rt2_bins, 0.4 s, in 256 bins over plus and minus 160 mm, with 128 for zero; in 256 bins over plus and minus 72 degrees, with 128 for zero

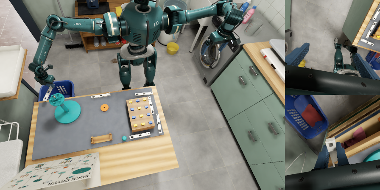R 146 -717 69, 1 0 -100, 42 91 1, 19. L 415 303 462, 0 0 -100, 0 -100 0, 110. Base. Camera 903 -315 1070, -45 20 -87, 29 95 7

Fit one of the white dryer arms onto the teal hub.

0 128 128 128 128 128 128 255 128 128 128 128 128 128 0 127 120 129
